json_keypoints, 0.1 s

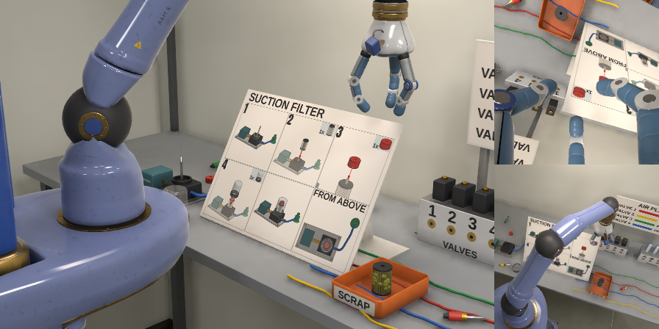R 486 -258 1133, -1 0 -100, 15 99 0, 52, tips 0 -34 147, 29 17 147, -29 17 147. Base. Camera -554 -1049 1448, 64 71 -31, 74 -67 -1
{"arm": {"points": [487.3, -258.6, 1252.6, 480.7, -293.8, 1132.6, 491.6, -223.1, 1132.6], "thumb": [0.0, -33.7, 146.8], "index": [29.2, 16.9, 146.6], "middle": [-29.5, 16.7, 146.7]}, "base": [0.0, 0.0, 0.000]}

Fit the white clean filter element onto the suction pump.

{"arm": {"points": [524.0, -225.6, 1272.4, 519.9, -260.2, 1152.1, 527.1, -189.1, 1152.6], "thumb": [0.0, -33.3, 146.8], "index": [29.0, 16.7, 146.6], "middle": [-28.9, 16.2, 146.6]}, "base": [0.1, 0.2, 0.000]}
